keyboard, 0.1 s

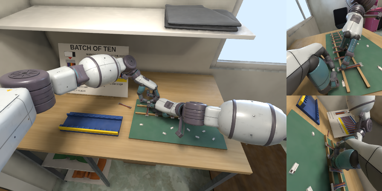R 105 613 475, 4 90 44, -80 -24 55, 0, tips 45 96 117, 40 138 149, 7 49 80. L 34 614 545, 4 93 -35, -100 5 1, 4, tips 24 -40 133, 27 -72 135, 9 -56 79. Base. Head 0 46. Camera 631, 0 71 70, 100 0 0

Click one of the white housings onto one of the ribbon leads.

L> x4
